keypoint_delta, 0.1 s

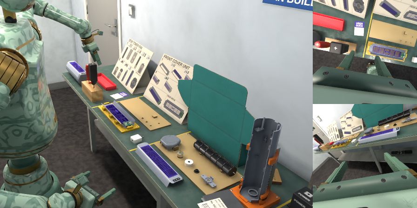R -191 739 839, 47 25 85, 83 20 -52, 110. L -323 540 1618, 28 95 16, 50 0 -87, 60. Base. Camera 814, 1 44 90, 100 -2 0

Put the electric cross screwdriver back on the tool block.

done
